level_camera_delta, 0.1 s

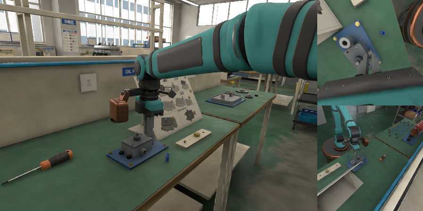R -26 284 631, 0 100 1, 57 0 -82, 10. Camera 390, 1 28 96, 100 -4 0

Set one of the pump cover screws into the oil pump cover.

R455502485499486500490
